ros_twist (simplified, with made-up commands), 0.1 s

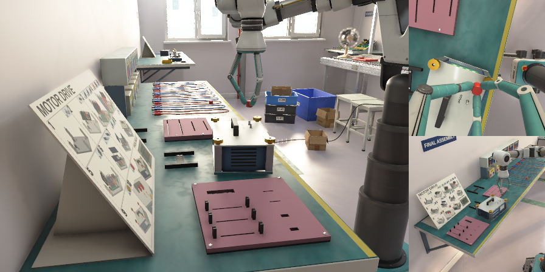R 473 -111 149, 0 0 -100, -89 46 0, 14, tips 0 -13 199, 11 6 199, -12 7 199. Base. Camera 876 765 361, -27 -91 -32, -96 29 -1

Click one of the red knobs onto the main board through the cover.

twist: {linear: {x: 0.041, y: 0.110, z: -0.040}, angular: {x: 0.02, y: 0.02, z: -0.65}}
gripper: {position: 0.000}
thumb: {thumb_x: 0.000, thumb_y: 0.000, thumb_z: 0.000}
index: {index_x: 0.000, index_y: 0.000, index_z: 0.000}
middle: {middle_x: 0.000, middle_y: 0.000, middle_z: 0.000}
cmd_vel: {linear: {x: 0.000, y: 0.000}, angular: {z: 0.00}}
